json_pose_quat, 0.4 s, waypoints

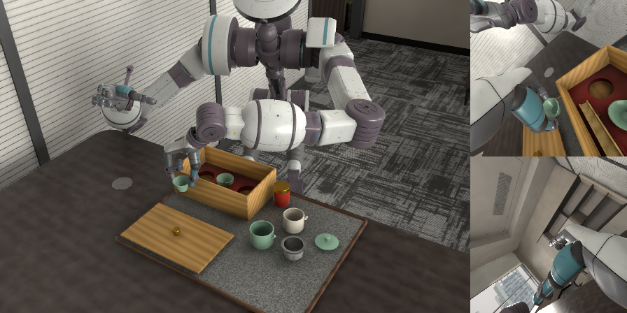R 706 -304 1149, 51 85 14, 75 -53 41, 119, tips 21 -14 152, 30 130 154, 6 130 155. L 713 -179 892, 14 -5 -99, 31 95 -1, 32, tips 22 -21 154, 22 -93 154, 9 -54 84. Camera 1836 263 1760, -81 -19 -55, -21 98 -4
{"right": {"position": [0.706, -0.304, 1.149], "rotation": [0.224, -0.490, -0.433, -0.723], "gripper": 0.119, "thumb": [0.021, -0.014, 0.152], "index": [0.030, 0.130, 0.154], "middle": [0.006, 0.130, 0.155]}, "left": {"position": [0.713, -0.179, 0.892], "rotation": [0.072, 0.158, 0.985, -0.016], "gripper": 0.032, "thumb": [0.022, -0.021, 0.154], "index": [0.022, -0.093, 0.154], "middle": [0.009, -0.054, 0.084]}}

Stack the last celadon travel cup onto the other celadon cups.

{"left": {"position": [0.672, -0.134, 0.956], "rotation": [0.071, 0.019, 0.997, -0.007], "gripper": 0.017, "thumb": [0.022, -0.028, 0.152], "index": [0.023, -0.087, 0.154], "middle": [0.009, -0.055, 0.082]}}
